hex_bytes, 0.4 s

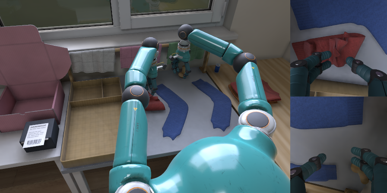R 192 623 914, 1 100 1, -55 0 83, 51, tips 0 -34 145, 12 33 147, -12 33 147. L 27 631 779, 2 100 -6, 37 -6 -93, 29, tips 0 24 145, 12 -23 146, -12 -22 147. Base. Camera 721, 0 65 76, 100 0 0

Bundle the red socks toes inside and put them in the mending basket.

95787F7E38008008009828008008008008008008008008007678E97BD83A804802B0B80083E8008007C28018007C28008017FB800
